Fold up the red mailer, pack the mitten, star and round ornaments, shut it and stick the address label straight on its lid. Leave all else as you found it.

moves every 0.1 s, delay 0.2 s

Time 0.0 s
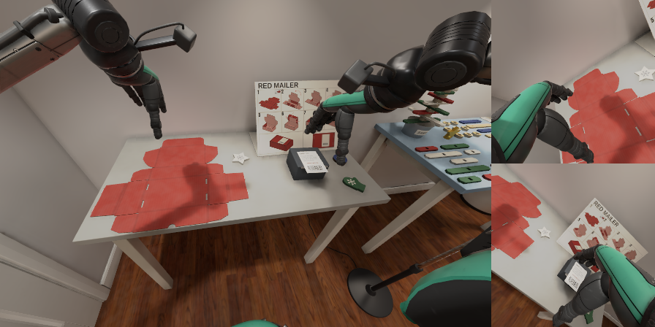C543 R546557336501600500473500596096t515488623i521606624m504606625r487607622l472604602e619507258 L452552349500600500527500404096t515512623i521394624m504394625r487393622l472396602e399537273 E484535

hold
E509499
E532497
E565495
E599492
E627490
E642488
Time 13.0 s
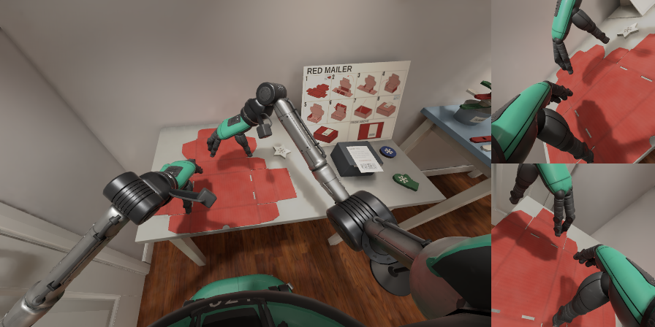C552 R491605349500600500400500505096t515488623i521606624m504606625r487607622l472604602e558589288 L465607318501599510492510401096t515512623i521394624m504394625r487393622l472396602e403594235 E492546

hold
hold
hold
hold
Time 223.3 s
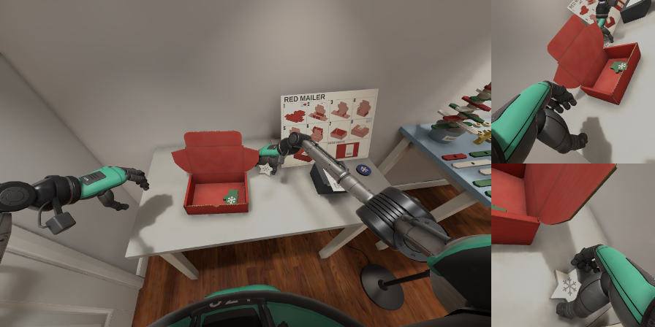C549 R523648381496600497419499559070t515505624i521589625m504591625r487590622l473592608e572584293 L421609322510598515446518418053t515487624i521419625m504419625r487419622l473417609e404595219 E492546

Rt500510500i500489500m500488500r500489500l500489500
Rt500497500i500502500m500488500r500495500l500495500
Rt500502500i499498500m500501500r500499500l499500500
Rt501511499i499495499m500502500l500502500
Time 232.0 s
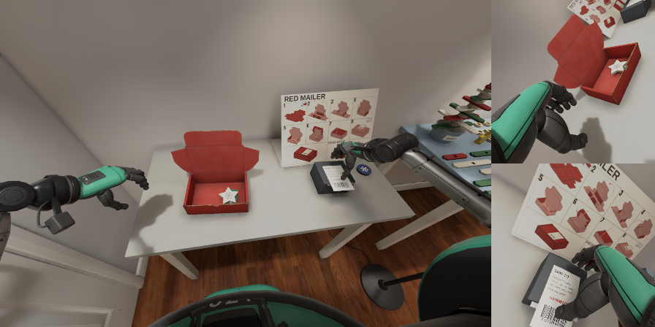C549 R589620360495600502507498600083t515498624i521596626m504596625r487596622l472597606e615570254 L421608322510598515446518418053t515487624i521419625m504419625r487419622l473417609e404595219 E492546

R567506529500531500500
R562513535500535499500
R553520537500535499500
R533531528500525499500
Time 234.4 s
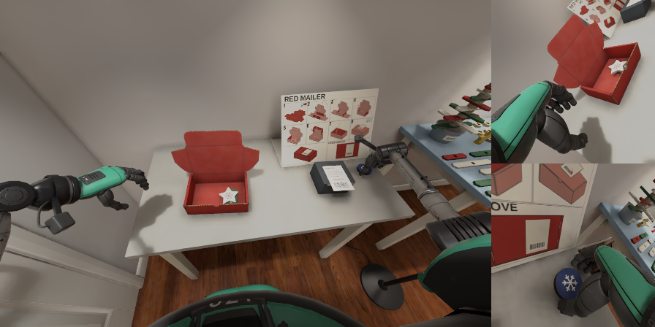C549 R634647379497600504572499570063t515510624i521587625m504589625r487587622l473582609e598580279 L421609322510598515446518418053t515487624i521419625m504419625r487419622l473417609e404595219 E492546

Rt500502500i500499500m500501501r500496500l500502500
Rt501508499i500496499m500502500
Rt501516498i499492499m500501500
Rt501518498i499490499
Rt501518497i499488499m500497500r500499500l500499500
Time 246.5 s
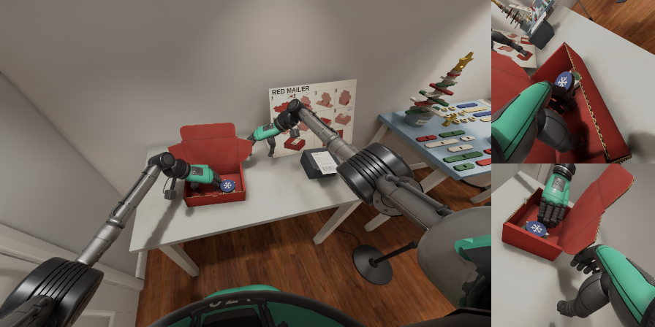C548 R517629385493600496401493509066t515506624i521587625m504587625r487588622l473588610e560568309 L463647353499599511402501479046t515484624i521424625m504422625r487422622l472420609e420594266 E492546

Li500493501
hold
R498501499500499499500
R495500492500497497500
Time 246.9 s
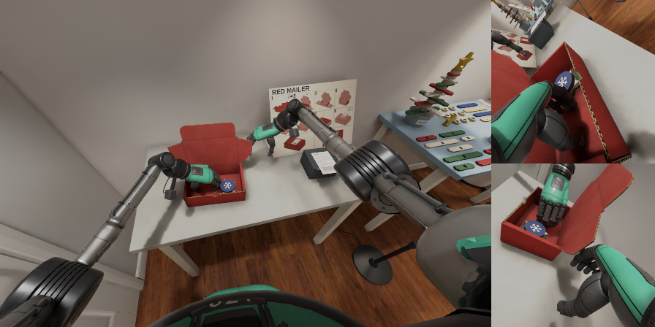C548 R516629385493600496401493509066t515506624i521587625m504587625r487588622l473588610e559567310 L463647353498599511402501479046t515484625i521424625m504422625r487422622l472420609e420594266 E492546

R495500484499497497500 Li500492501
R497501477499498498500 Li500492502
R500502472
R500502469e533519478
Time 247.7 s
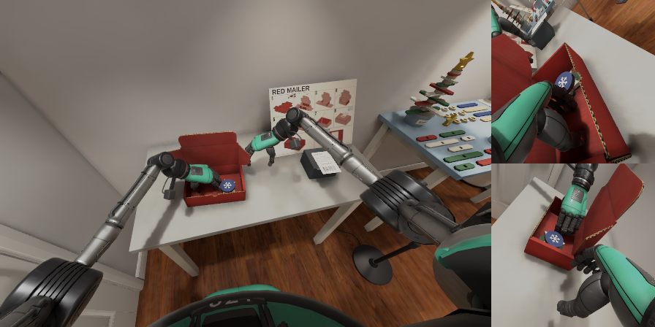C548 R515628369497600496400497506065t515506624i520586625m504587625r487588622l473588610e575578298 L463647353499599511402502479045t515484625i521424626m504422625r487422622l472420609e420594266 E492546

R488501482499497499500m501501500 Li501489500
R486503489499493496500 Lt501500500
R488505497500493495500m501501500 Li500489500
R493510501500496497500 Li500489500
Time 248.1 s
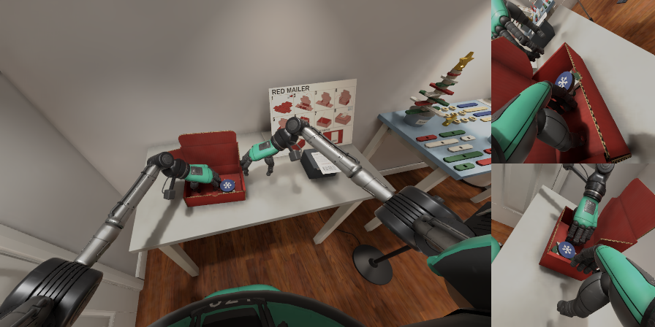C548 R512628358497600495400497504065t515506624i521586625m503586625r487588622l473588610e580582293 L463647353499599511402502479045t515484625i521424626m504422625r487422622l472420609e419594266 E492546

R498513502
R500515502 Lt501501500
R500513501r501500499 L500515499
R500513501i499501500
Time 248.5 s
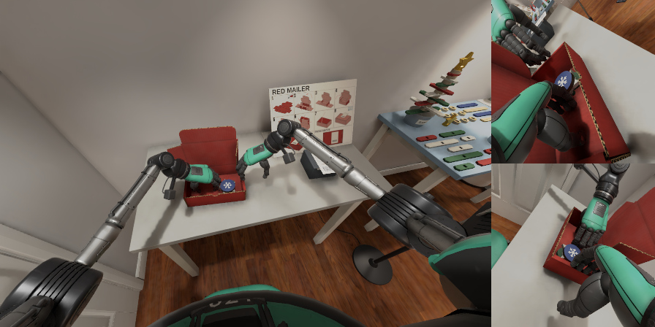C548 R509631357501600495400501498065t515506624i521586625m504587625r487587622l473588610e577582294 L463647353499599511402501479045t515483624i521423625m504422625r487422622l472420609e420594266 E492546

Lt501502500i501489501
hold
Ri499502501m499502501 Lt502502500
R501513502i499503501m499503501r500502500 L498509499t502504501i502486501m500498500r500498500l500498500
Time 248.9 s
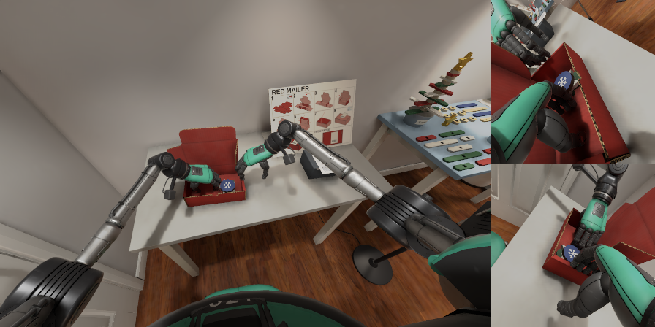C548 R509631357499600495400499498064t515506624i521585625m504585625r488586621l473588610e577582294 L463647353499599512402501479046t514483624i521423625m504422625r487422622l472420609e420594266 E492546

R502516502 L497500499i502485501
Rm499504501 L499482499t501504501i502485501
Ri499504501 L502458500t500501500
R502516500m500504501r499501500 L501442498500497500500t499499500i499507500
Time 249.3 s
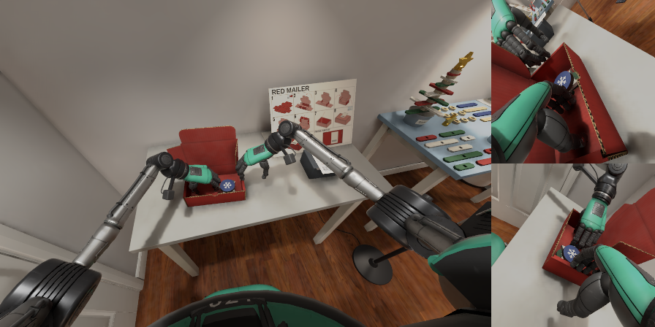C548 R509631357498600495400498498064t515506624i522586625m504585625r488587621l473588610e577582294 L462646352498599510402501479056t516487625i522411626m504421625r487420622l472418609e419594265 E492546

L498440495501492498500i499511499
Ri498501500 L494450491504483495500i499510499
L489464486507473492500e489513459
Ri498500500 L485477483508466490500i500502500e495518445
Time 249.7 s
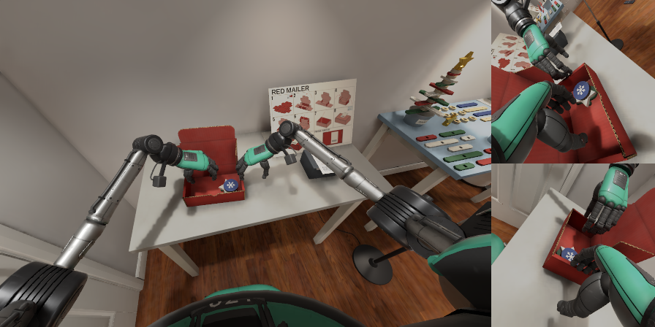C548 R509631357497600495400497498066t515506624i522588626m504587625r487588621l473588610e577582294 L462624350499599513404502472053t515487625i521417626m504421625r487420622l472418609e414592264 E492546

L484482482509463489500e503518440
L484484483509462489500e512517441
L485485483510462489500e525517442
Ri498500500 L485486483510463489500e538516445
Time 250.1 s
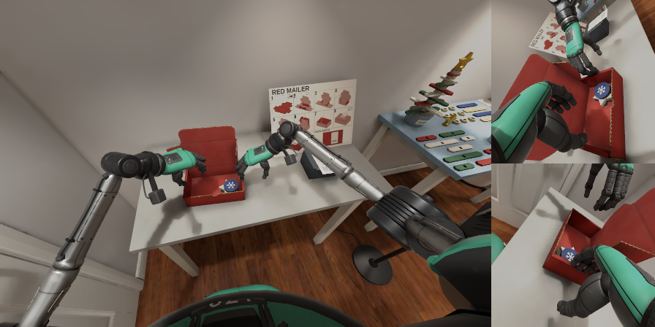C548 R509632357497600495400497498066t515506624i522588625m504586625r487588621l473588610e577583294 L456614343503597525429520432051t515487625i521420625m504421625r487420622l472418609e412598245 E492546

L485485483510463489500e550512448
Rm501504501 L484485484509462490500e545505454
Ri497499501m501504502 L484486484509462490500e534498461
Rr500500501 L488489488507470492500e521497473
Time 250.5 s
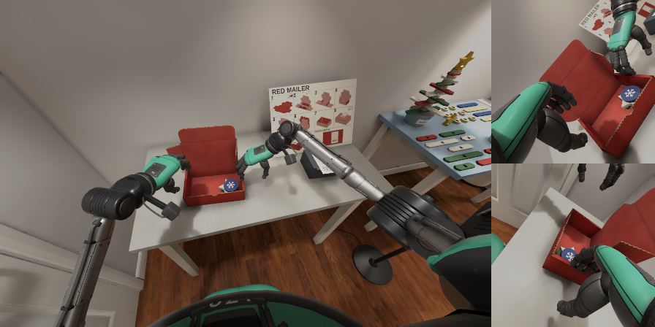C548 R509631357497600495400497498066t515506624i522588625m504586625r487588621l473588610e577583294 L450607336501592540477539411051t515487625i521420625m504421625r487420622l472418609e425604222 E492546

L493494494504484496500e511498487
Ri497499500
Rm501505501
hold
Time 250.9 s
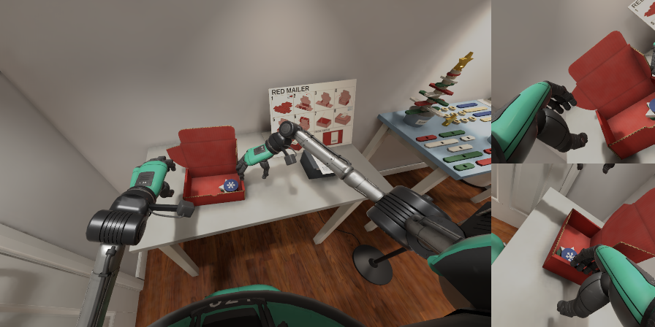C548 R509632357497600496400497498065t515506624i522587626m504586625r487587622l473588610e577582294 L445603331494588547511547413051t515487625i521420625m504421625r487420622l472418609e434604211 E492546

Ri497499500r501501499
L499502503
L498503504
hold
Ri496498500m501506501 L498502504
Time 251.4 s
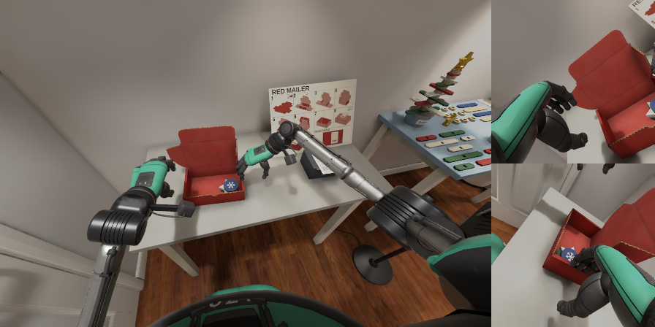C548 R509632357497600495400497498066t515506624i522588625m504586625r488587622l473588610e577583294 L445603331494588547511547413051t515487625i521420625m504421625r487420622l472418609e435604211 E492546

L499501503
hold
Ri496497500
Rr500501500 Lt504497500i500496500m500499500
Lt530481498i501480498m500487502r500495500l500499500
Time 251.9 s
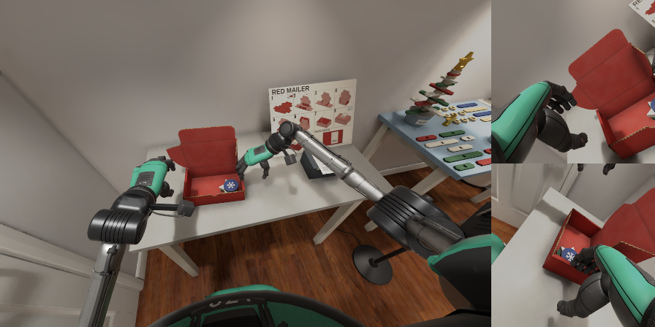C548 R509632357497600495400497498066t515506624i521588625m504586625r488588622l473588610e577582294 L445603332494588547511547413051t515487625i521420625m504421625r487420622l472418609e434604211 E492546

Rm501506502r499500500 Lt550459485i503461491m499462499r499479500l497493498
Lt548440468i505448476m500442487r497458493l493480493
Ri497497501 Lt518433456i504460476m500446478r496446478l491470485
Rm502507502 Lt491448463i502478483m501466479r497465482l492471481
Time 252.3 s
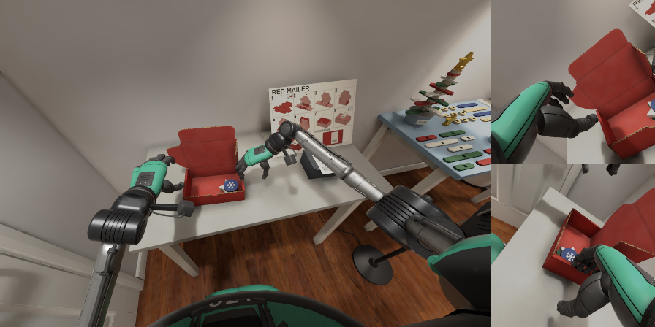C548 R509632357497600496400497498065t515506624i520587625m504586625r488588622l473588610e577582294 L445603332494588547511547413053t557460618i523390620m504393627r487406623l471414608e435604211 E492546

Ri498497501r500501499 Lt484472481i501491491m500487489r498484489l495481485
Ri498496501 Lt491491495m500495494r499492492l497491491
Lt493497499r499493493l498495495
Rm501507502r500501500 Lt495497499m500498498
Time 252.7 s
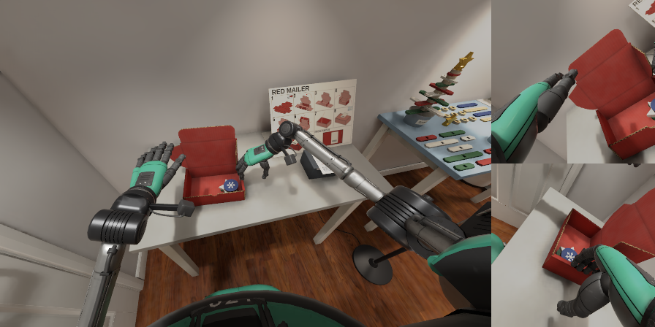C548 R509632357497600496400497498065t515506624i521587625m504586625r487587621l473588610e577582294 L445603332494588547511547413031t561399576i527358598m504349604r483361604l461380589e434604211 E492546

Ri498496500m501508501 Lt499499499e493500501
Lt500499499l500500499e479498503
L499502502l500499498e469496505
Lt498499500l501500500e465493506
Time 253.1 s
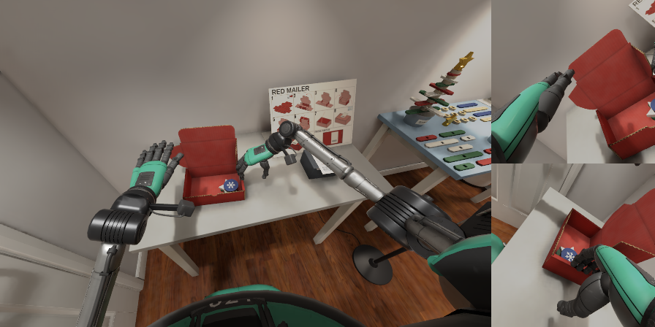C548 R509631357497600495400497498065t515506624i521587626m504586625r487587621l473588610e577582294 L445603332494588547511547413030t557397575i527357597m504346602r482355597l460377585e434604211 E492546

Ri498495500 Ll500500501e467492507
Rr500501501 L499501502t501500500
Le490498503
Lt501500500
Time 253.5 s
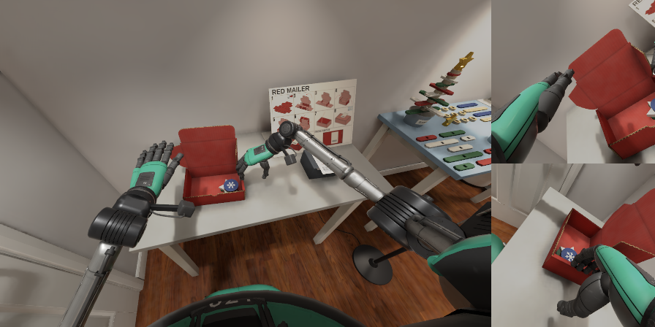C548 R509632357497600496400497498065t515506624i521587625m504586625r487587621l473588610e577583293 L445603332494588547511548413030t556396575i527356597m504347602r482355597l460376585e421601213 E492546

Rm500509502
hold
Rm500510502 L500501503t498499500
L510497513
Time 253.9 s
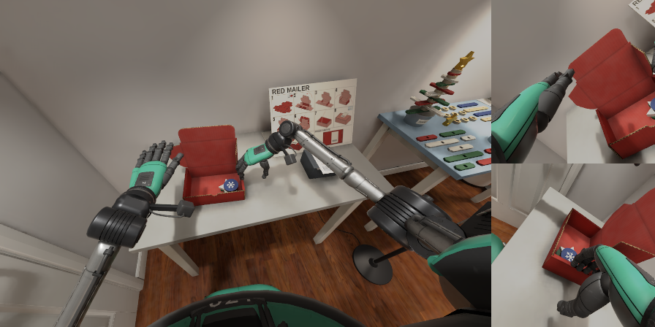C548 R509631357497600496400497498065t515506624i521587625m504586625r487588622l473588610e577582293 L445603331494588547511548413030t557397574i527356597m504347602r482355597l460377585e418601214 E492546

Rr500500499 L524490526
L535484536t501500500
Ri499495501 L539483539e527508556
L537489538e513501555
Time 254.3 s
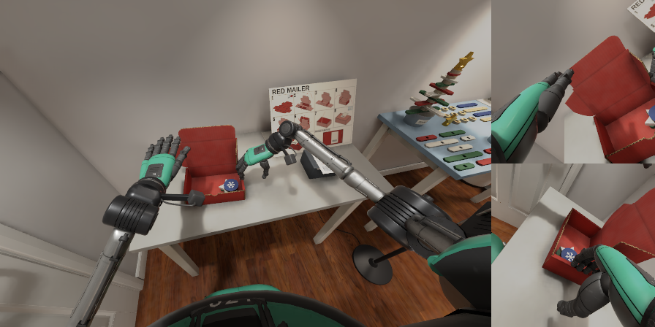C548 R509631357497600496400497498065t515506624i521587625m504586625r487587622l473588610e577582294 L451600338494588547511547413029t556396574i527356597m504347602r482355597l460377585e422603221 E492546

Rm500511502 L532498535500500500500t499500500e501495550
Ri499494500m500510501 L526510531e499494537
L521517527t498499500e501494526
L514519517e502497512
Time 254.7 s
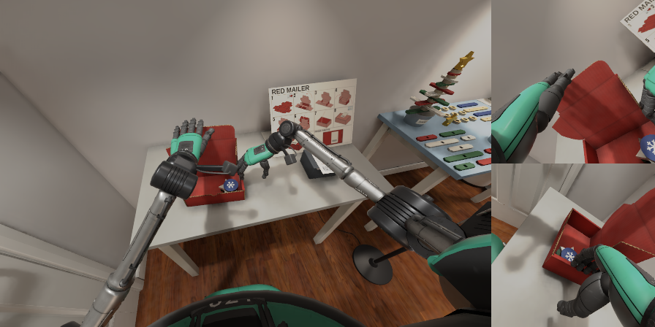C548 R509631357497600496400497498066t515506624i521588626m504587625r487587621l473588610e577582293 L466596352494588547511547413030t558397574i527356597m504347602r482355597l460377585e429605243 E492546

Ri499494500m499511501 L506517506
L502511493t499500500
L501507482
Ri499493501r500501500 L502507476499500500500r500501501
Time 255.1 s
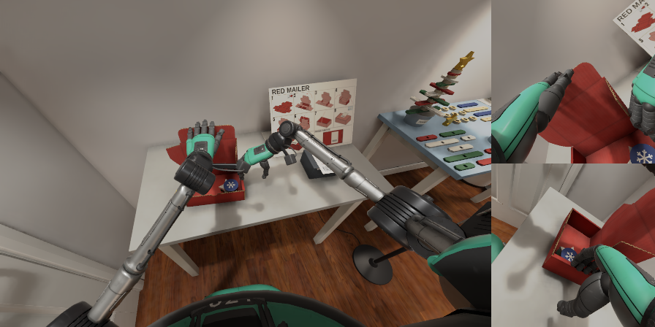C548 R509631357497600496400497498066t515506624i521588625m504586625r487587621l473588610e577582293 L472603356494588547511547413030t556396574i527356596m504347602r482355597l460377585e429603249 E492546

L503510477t501500500i500502502
L502515482
Rm499512501 L501519486i500503503
Ri499492500r500499500 L501527490i500502503r501503503
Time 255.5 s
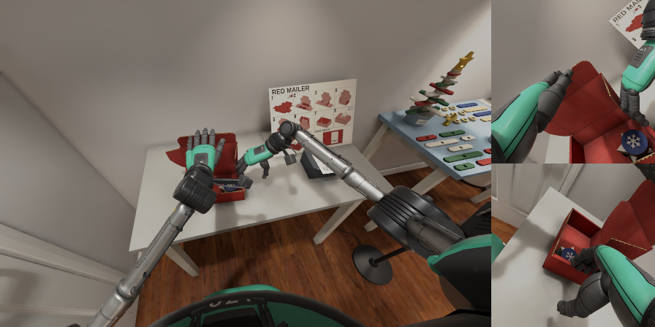C548 R509631357497600496400497498066t515506624i521588625m504587625r487588621l473588610e577582294 L473604347494588548511548413030t556396574i527355594m504346601r482354596l460377585e428605242 E492546

L500535492t501500500m500502503r501504505e495500485
L499539496m501504505r501504505e496499490
L498538502t499500500i500506508r501507509e498499496
Ri500492500 L498531508i499506508m500506507r500505507
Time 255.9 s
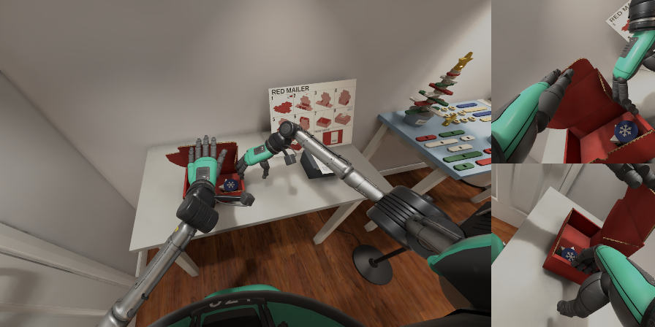C548 R509632358497600496400497498066t515506624i520588625m503587625r487587621l473588610e577583294 L473611343493585552511552415035t557396574i527351590m504341595r482351592l460377585e427605235 E492546

L498524508i499507508m500504505r500506506
Ri500492501 L498521508i499506507m500505505r500504505
Rr500501500 L497519509r500505504
Ri500491501 L498509505r500503503
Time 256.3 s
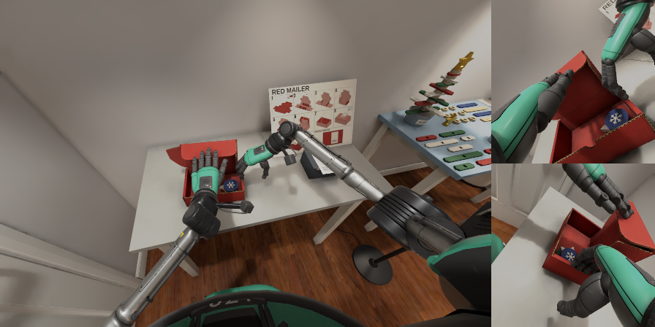C548 R509632357497600496400497498065t515506624i521587625m504586625r487587621l473588610e577583294 L473622343493587549511549414029t555396574i526358599m504345600r482357599l460377585e426605232 E492546

L499497497i500503504r500504503
Rm499512501 L497484487i500504504r500503503
Ri500491500 L492473478i501500500m500506507r500502502
L484469475i500501500r500499500
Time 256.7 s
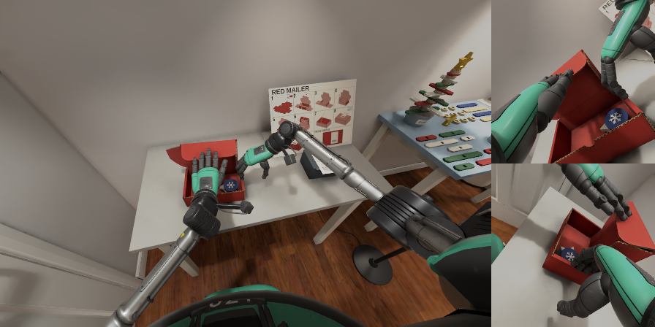C548 R509632358497600495400497498066t515506624i521588626m504587625r488587621l473588610e577582294 L473621343493587549511550414028t555396574i526359600m505347602r483358600l460377585e426605232 E492546

Ri500490500 L475469479i500500499m500499499r500497497e477493487
L464475490i500498497e470490492
Rm499513501 L454481502m500496496e466487495
Rm498513501 L449485509i500497497r500499499e465484497
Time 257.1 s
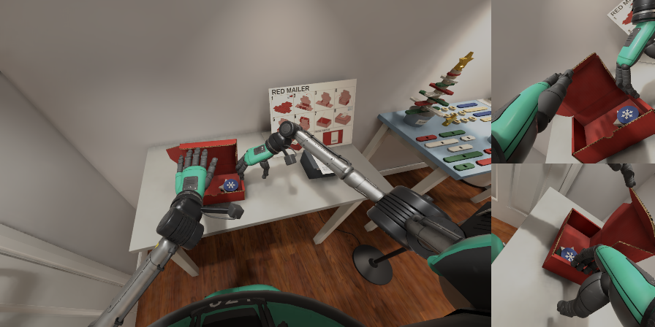C548 R509632358497600496400497498065t515506624i521587625m504586625r487587621l473588610e577582294 L466608333494588548511548413026t555396574i527360600m505350605r482357599l460377585e420603227 E492546

L447486511e465481497
L447487511e465478496
Ri500490500 L448487511e467476495
Rr500500501 L463491509e477482497
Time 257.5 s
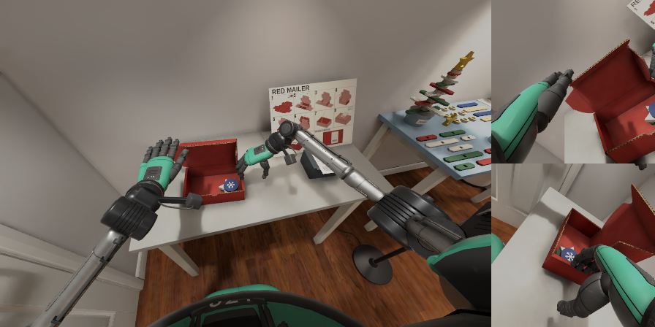C548 R509631357497600496400497498065t515506624i521587625m504586625r487587621l473588610e577582293 L446601336494588547511547413030t555396574i527356596m505347602r482355597l460377585e406597225 E492546

Rm498514501 L482496505
Ri500490500 L496500503500499500500
hold
hold
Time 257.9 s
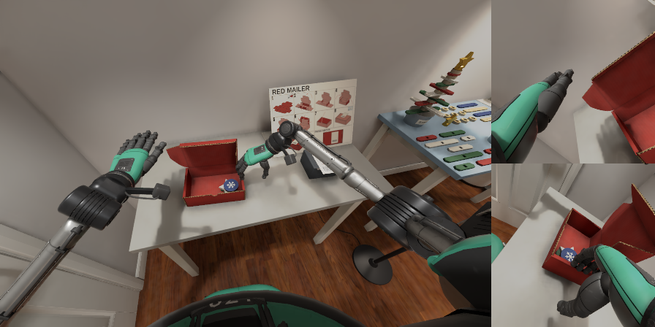C548 R509631357497600496400497498065t515506624i521587625m504586625r487587622l473588610e577582293 L434598338494588547511547413030t555396574i527356596m505347602r482355597l460377585e396590223 E492546

Rm497515501r500501499
Le510507498
L500501503e524517494
Ri500489500 Le535522492
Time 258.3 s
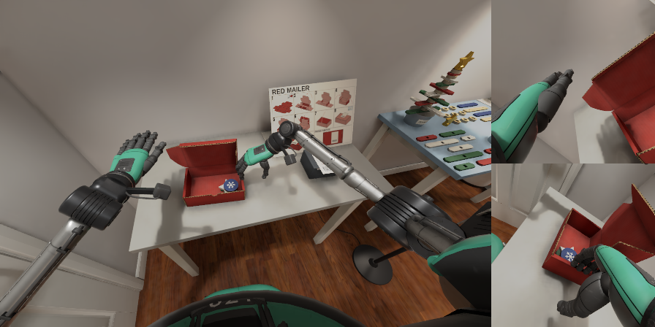C548 R509631357497600496400497498065t515506624i521587625m504586625r487587622l473588610e577582293 L434598338493588547511548413030t555396574i527356596m505347602r482355597l460377585e397590223 E492546

L500500503e540522493
Le542521494
Rm497516501 L499501503500500500500e543518495
L500501503e544516497
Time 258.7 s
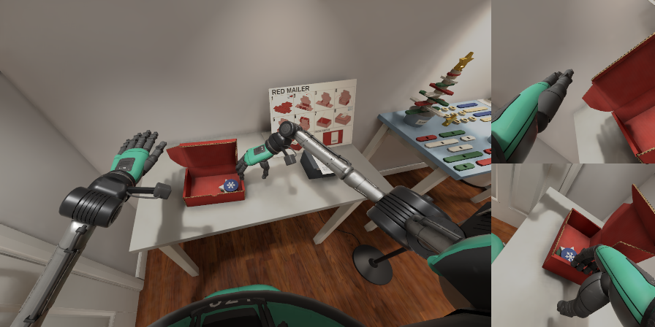C548 R509632357497600496400497498065t515506624i521587625m504586625r487587622l473588610e577583294 L434598338494588547511547413030t555396574i527356596m505347602r482355597l460377585e409598221 E492546

L500500503e545513499
Le546510500
Le545507501
L499500503e532504502
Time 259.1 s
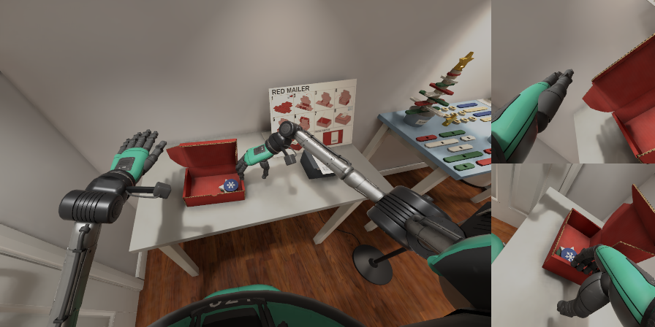C548 R509632357497600496400497498065t515506624i521587625m504586625r487587622l473588610e577583293 L434598338494588547511547412030t555396574i527356596m505347602r482355597l460377585e426604220 E492546

Rm497517501
Ri500489501
Rr501501500
Rm496517501
